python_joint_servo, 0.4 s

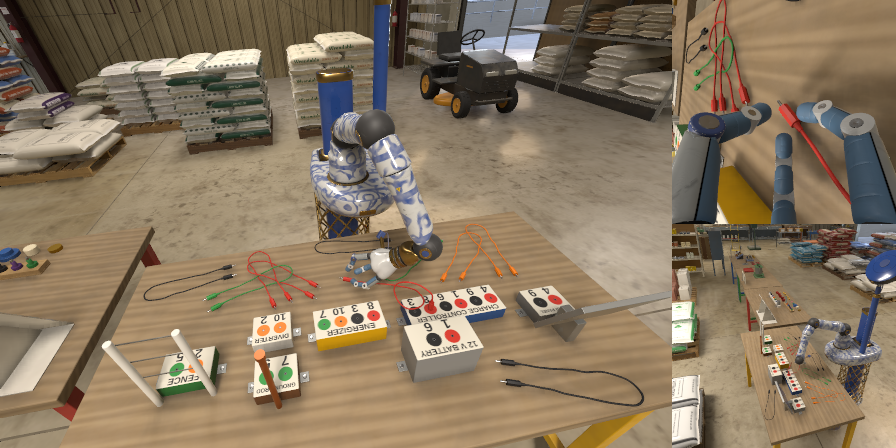R joints -1 64 19 93 -54 81 -10, 438 -55 35, -36 -72 -60, 27 54 -80, 29, tips 0 -22 147, 20 11 147, -19 11 146. Torso joints 580. Base. Camera 1083 -172 714, -80 9 -60, 15 99 -6
arm.servo_j([-0.016, 1.125, 0.329, 1.620, -0.939, 1.407, -0.178])
arm.gripper.move(0.029)
arm.move_thumb(0.000, -0.022, 0.147)
arm.move_index(0.020, 0.011, 0.147)
arm.move_middle(-0.019, 0.011, 0.146)
torso.move(0.580)
base.move(0.000, 0.000, 0.000)

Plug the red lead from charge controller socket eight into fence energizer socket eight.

arm.servo_j([0.002, 1.161, 0.326, 1.619, -0.973, 1.382, -0.162])
arm.move_index(0.020, 0.011, 0.146)
